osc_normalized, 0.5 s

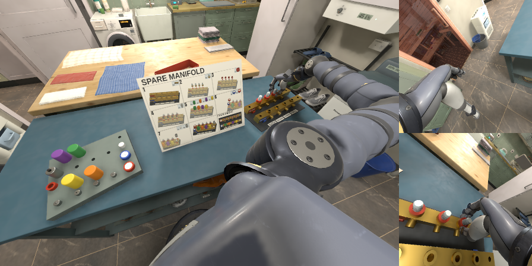R 246 -786 75, 1 0 -100, 87 -49 1, 18, tips 12 30 124, 24 61 125, 7 64 124, -11 43 56, -22 42 51. L 296 560 238, 0 0 -100, -88 -48 0, 96, tips 15 12 123, 21 -106 124, 4 -106 125, -12 -107 122, -28 -104 102. Base. Head -45 52. Camera 101 -50 522, 43 -44 -79, -71 -70 0

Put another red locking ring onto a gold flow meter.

[-0.001, 0.002, 0.020, -0.001, -0.002, -0.041, 0.93, -0.011, -0.091, 0.048, 0.004, 0.039, 0.016, 0.004, 0.042, 0.022, 0.000, 0.000, 0.000, 0.000, 0.000, 0.000, 0.000, 0.000, 0.000, 0.000, 0.000, 0.000, -1.00, 0.000, 0.000, 0.000, 0.000, 0.000, 0.000, 0.000, 0.000, 0.000, 0.000, 0.000, 0.000, 0.000, 0.000, 0.000, 0.000, 0.000, 0.000, 0.000, 0.000]
